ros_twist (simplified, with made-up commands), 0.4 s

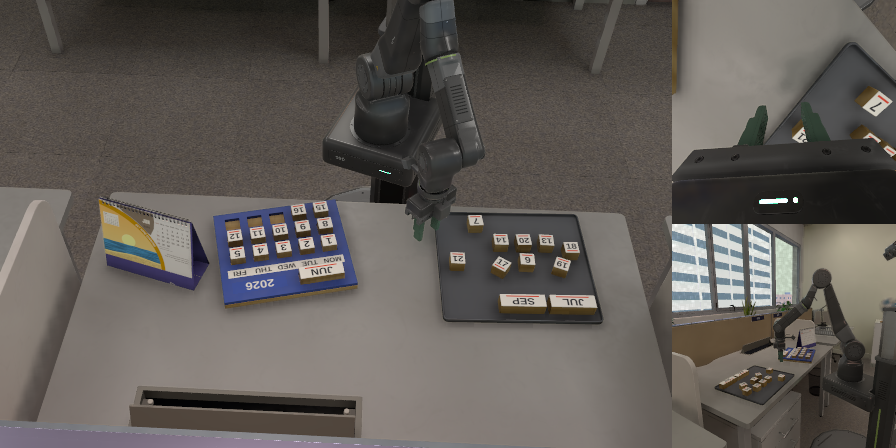R 421 247 83, 0 -1 -100, -88 47 0, 42. Base. Camera 1607 509 1448, -61 -25 -75, -39 92 1

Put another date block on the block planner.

twist: {linear: {x: -0.022, y: 0.272, z: -0.026}, angular: {x: 0.01, y: -0.01, z: 0.43}}
gripper: {position: 0.042}
cmd_vel: {linear: {x: 0.000, y: 0.000}, angular: {z: 0.000}}
